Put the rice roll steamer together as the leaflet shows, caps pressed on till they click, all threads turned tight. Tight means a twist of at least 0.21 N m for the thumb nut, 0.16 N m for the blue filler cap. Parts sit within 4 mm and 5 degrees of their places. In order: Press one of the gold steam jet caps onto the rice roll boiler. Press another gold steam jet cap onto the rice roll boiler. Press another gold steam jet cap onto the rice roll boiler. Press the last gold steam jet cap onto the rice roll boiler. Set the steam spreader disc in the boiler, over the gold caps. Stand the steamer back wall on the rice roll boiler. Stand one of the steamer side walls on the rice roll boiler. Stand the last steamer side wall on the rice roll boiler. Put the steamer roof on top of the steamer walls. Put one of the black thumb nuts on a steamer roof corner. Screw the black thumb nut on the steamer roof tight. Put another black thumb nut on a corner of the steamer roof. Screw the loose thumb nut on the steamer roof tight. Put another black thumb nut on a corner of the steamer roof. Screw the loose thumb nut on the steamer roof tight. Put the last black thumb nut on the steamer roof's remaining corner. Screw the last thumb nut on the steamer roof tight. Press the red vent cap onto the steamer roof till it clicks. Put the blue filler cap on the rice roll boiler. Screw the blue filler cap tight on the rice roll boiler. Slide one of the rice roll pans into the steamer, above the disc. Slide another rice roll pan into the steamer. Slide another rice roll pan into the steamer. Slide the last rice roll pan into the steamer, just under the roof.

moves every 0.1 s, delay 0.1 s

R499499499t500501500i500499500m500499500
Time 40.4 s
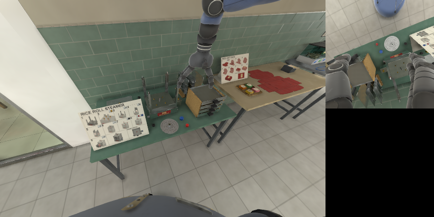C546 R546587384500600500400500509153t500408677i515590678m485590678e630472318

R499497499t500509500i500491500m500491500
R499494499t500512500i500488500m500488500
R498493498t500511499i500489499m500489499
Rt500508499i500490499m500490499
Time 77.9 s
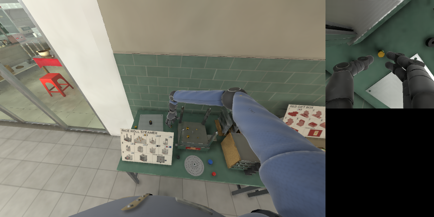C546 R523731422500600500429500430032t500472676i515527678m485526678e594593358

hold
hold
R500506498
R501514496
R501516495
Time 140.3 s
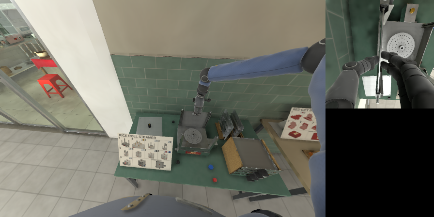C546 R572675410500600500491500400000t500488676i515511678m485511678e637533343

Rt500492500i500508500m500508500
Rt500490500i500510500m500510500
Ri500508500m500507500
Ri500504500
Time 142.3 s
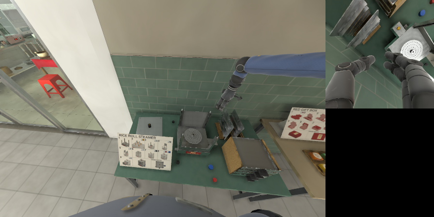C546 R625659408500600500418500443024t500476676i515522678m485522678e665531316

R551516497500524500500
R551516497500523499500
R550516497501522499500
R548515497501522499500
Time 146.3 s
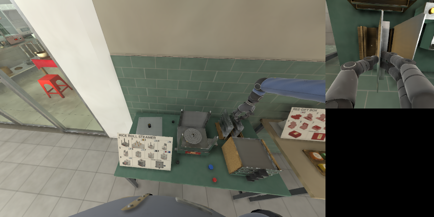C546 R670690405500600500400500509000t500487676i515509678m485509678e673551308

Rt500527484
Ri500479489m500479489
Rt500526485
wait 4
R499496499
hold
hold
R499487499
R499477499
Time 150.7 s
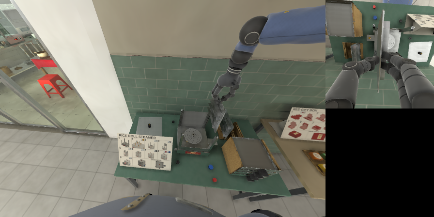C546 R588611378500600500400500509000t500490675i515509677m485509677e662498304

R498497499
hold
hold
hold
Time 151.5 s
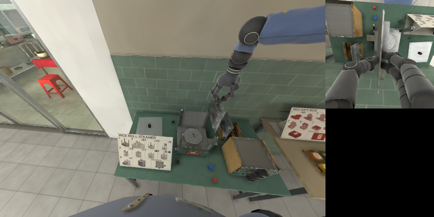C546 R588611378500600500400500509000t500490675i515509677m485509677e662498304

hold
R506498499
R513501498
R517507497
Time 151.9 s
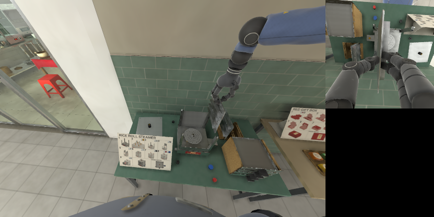C546 R589612378500600500400500509000t500490675i515509677m485509677e663499303

R516511496
R509512497
R501510499
R497505499e500504502
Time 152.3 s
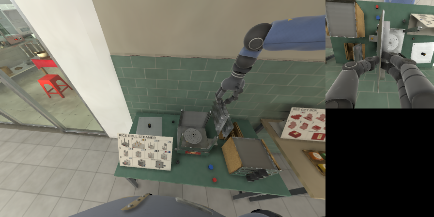C546 R595617377500600500400500510000t500490675i515509677m485509677e667503301

R497500499e501501500
Re502501498
hold
hold
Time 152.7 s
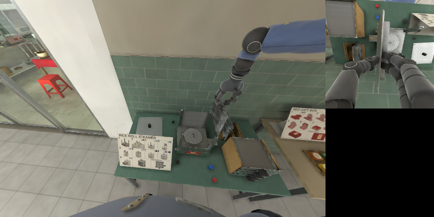C546 R595619377500600500400500509000t500490675i515509677m485509677e667503301

R499499499
R498502499
R498503499
R498502499
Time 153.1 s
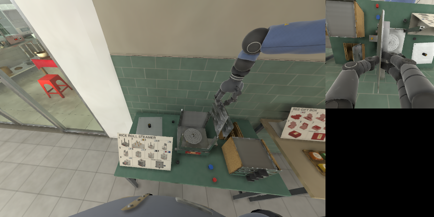C546 R595620377500600500400500509000t500490675i515509677m485509677e667504302

R499502499
R499502498
R499502498
R498503499
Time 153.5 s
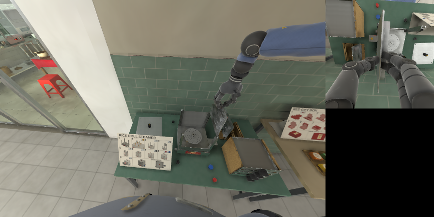C546 R596622377500600500400500509000t500490675i515509677m485509677e667505302

R498503499
R498502499
R499500498
R499498498
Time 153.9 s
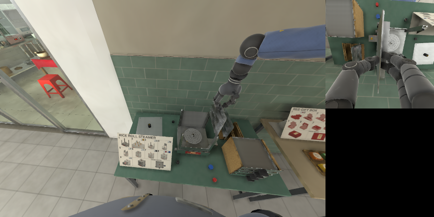C546 R595625377500600500400500509000t500490675i515509677m485509677e667506303

hold
hold
hold
R500505499e501504501
R501516499e502509503
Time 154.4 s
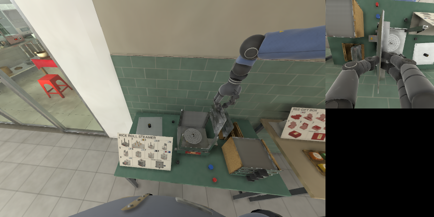C546 R595625377500600500400500509000t500490675i515509677m485509677e667507303

R503527498e503515505
R504534498e504521506
R506542498e504525507
R505548498e504527508
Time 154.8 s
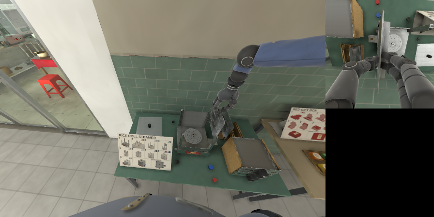C546 R597637377500600500400500509000t500490675i515509677m485509677e668512305

R504550498e502528510
R501549498e501531511
R499543498e505538507
R500536498
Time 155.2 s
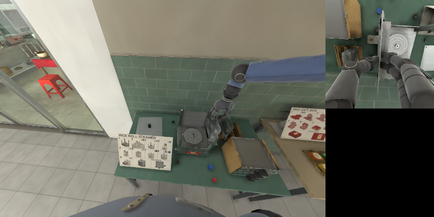C546 R599658377500600500400500509000t500490675i515509677m485509677e668523310

R500526498
R500518498e504522500
R500513498e505524498
R500510498e506520497
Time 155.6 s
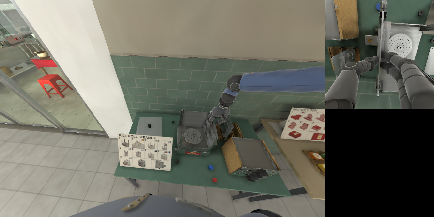C546 R599671377500600500400500509000t500490675i515509677m485509677e669535312

R500508498e503513499
R500507498e500508501
R500504498500500500500e500505500
hold
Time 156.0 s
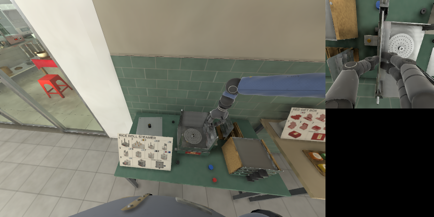C546 R599676377500600500400500509000t500490675i515509677m485509677e670540312

hold
R500500498t500513494i500489495m500489495
R499498499t500499500i500499500m500499500
Rt500498500i500501500m500501500
Rt500498500i500502500m500502500
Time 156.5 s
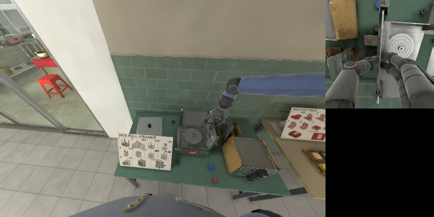C546 R599675377500600500400500509000t500488676i515510677m485510677e670540312

Rt500497500i500503500m500503500
Rt500492500i500509500m500509500
Rt500491500i500510500m500510500
Rt500493501
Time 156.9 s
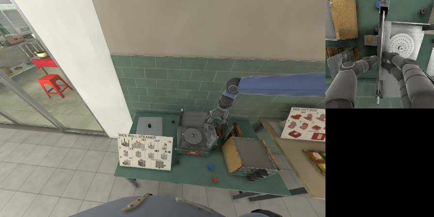C546 R599675377500600500400500509011t500483676i515516677m485516677e670540312

R498497499i500503501m500503501
R498491499t500497501i500502501m500502501
R499483499
R505475503i500501500m500501500
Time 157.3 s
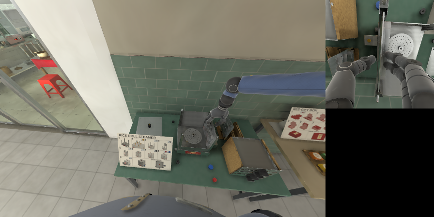C546 R599673377500600500400500509022t500477677i515522678m485522678e670539312

R513471508
R523470514e506487489
R531472519e505487490
R537480523e504492492
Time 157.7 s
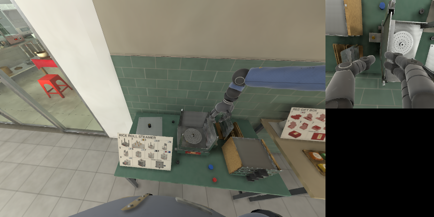C546 R606662382500600500400500509024t500476677i515522678m485522678e672535308

R541491526e503498495
R542504526e500505501
R540514525e499509504
R539520524e498512506
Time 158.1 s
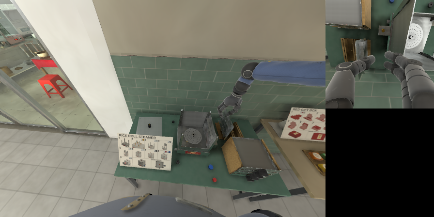C545 R624661393499600499400499509024t500476677i515522678m485522678e673533305

R539521524e496513509
R537520524e495513510
R535519521e494513511
R529517518e493513512
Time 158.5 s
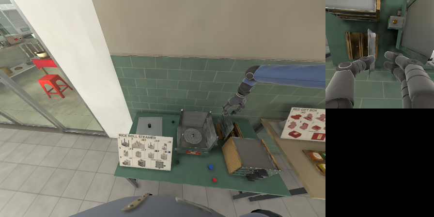C546 R640670403499600499400499509024t500476677i515522678m485522678e671537309

R523515514e495512509
R514512509e496510507
R508510505e496510507
R502506501e497508505
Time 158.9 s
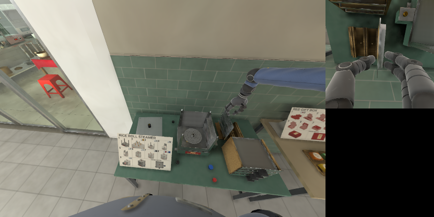C546 R649677408500600499400500509024t500476677i515522678m485522678e669541312

Re498504503
hold
hold
R499499499
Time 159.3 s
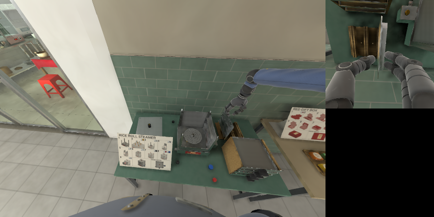C546 R650678409500600500400500509024t500476677i515522678m485522678e669542313

hold
R499502498
R498509495
R498516493
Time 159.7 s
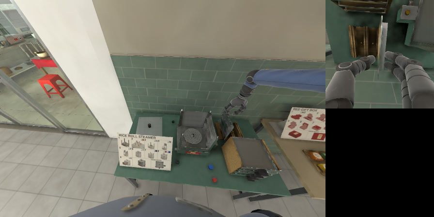C546 R650679408500600500400500509024t500476677i515522678m485522678e669542313

R499521495
R499521497
R499518499
R498512499
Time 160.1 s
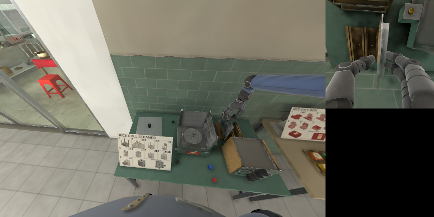C546 R650688407500600499400500509024t500476677i515522678m485522678e669547313

hold
R499499499
hold
hold
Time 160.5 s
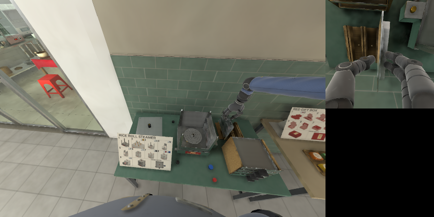C546 R650691407500600500400500509024t500476677i515522678m485522678e668549314

Rt500505500i500495500m500495500
hold
Rt500505500i500495500m500495500
Rt500505500i500495500m500494500
Rt500505500i500495500m500495500
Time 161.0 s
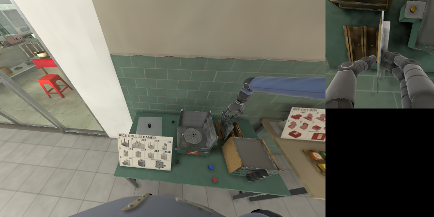C546 R650691407500600500400500509015t500481677i515518678m485518678e668549314

Rt500505500i500495500m500494500
Rt500505500i500494500m500494500
Rt500505500i500494500m500494500
Rt500501500i500494500m500495500
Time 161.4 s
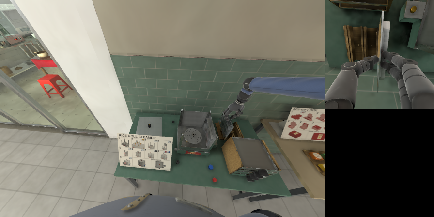C546 R650691407500600500400500509003t500486677i515512678m485512678e668549314

Rt500508496i500494497m500493497
Rt500520489i500486492m500485492
Rt500530482i500480488m500478487
Ri500480489m500479488
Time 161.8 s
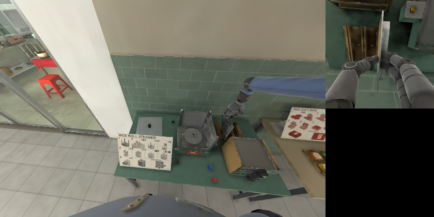C546 R650691407500600500400500509000t500488676i515509678m485509678e668549314

Rt500528484i500479490m500478489
hold
R498495499
hold
hold
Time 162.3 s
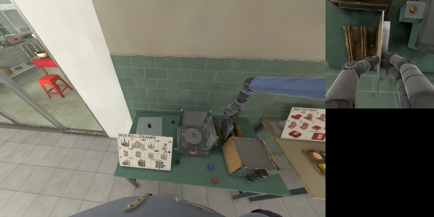C546 R650691407500600500400500509000t500489676i515509677m485509678e668549314

hold
R499486499e499496501
R499476499501500500500e500489499
R499465499
R499456498
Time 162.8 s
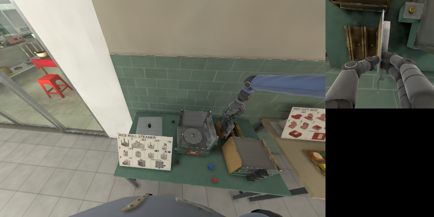C546 R650686407500600500400500509000t500489676i515509677m485509678e669546312

R499448499
R498443499e501478495
R496442499e499474496
R493442498499499500500e498475497
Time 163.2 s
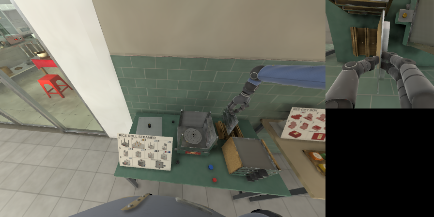C546 R650668407500600501400500509000t500490676i515509677m485509678e672537308

R489443496499491500500e498476496
R485446495499481500500e496475498
R481451494499473500500e494475500
R478453494500468500500e494475499
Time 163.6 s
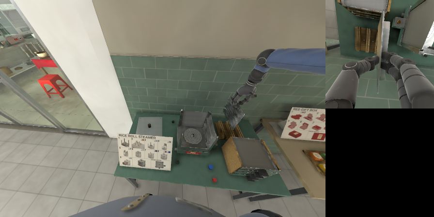C546 R646645406500600501400500496000t500490676i515509678m485508678e672526304

R475455493500466499500e493476500
R473456492500465500500e492476501
R472456492499465500500e490475502
R472457492499466500500e490476502
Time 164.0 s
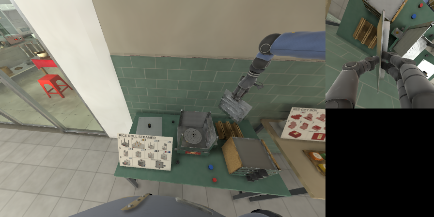C546 R636628403500600501413500450000t500490676i515509678m485509678e670515302

R471459492500466500500e490478502
R470462492500466500500e490479502
R468468491500465500500e488480504
R465474490499465500500e488482505
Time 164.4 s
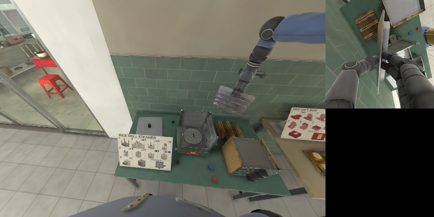C546 R625612400500600501447501415000t500490676i515509678m485509678e667504301

R462482489499466500500e488486507
R459487489500467500500e488488508
R456494488500466500500e488491510
R454498488500466500500e488493512
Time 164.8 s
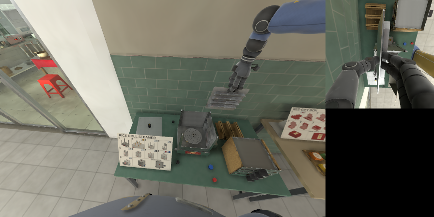C546 R610604396500600500495500400000t500490676i515509678m485509678e662497303

R452501487500466500500e486493514
R452502487500466501500e485494514
R453502487500467501500e484494514
R453502487500467501500e483494515
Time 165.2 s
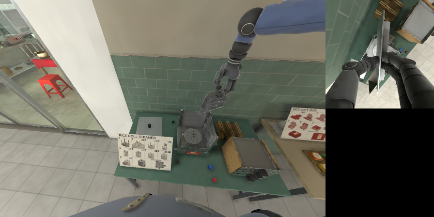C546 R591606392501600500544500410000t500490676i515509678m485508678e656493308

R453502486500466501500e482494516
R453502486500466501500e480494517
R454502487500468500500e479495518
R456502488500469501500e479496517
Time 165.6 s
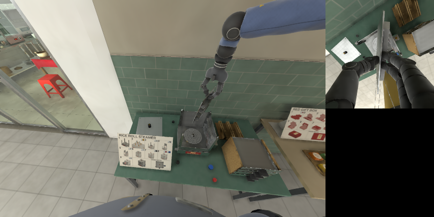C546 R572608386500600500582500442000t500490676i515509678m485508678e647489315

R461502490500472501500e480496515
R468501491500477501500e484497512
R476500492500483501500e488499509
R484499494500489501500
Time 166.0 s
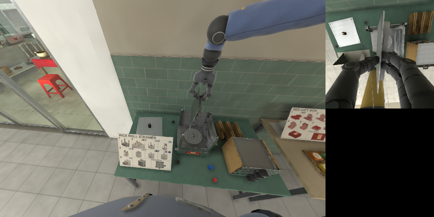C546 R556610382500600500598500480000t500490676i515509678m485509678e638486322

R491498496500494501500
hold
hold
hold
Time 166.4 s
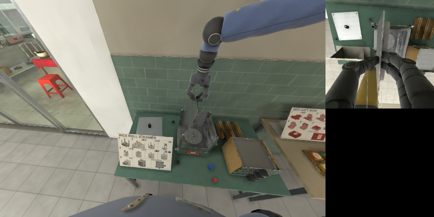C546 R551611381500600500600500491000t500490676i515509678m485509678e636485323

hold
hold
R498498499
hold
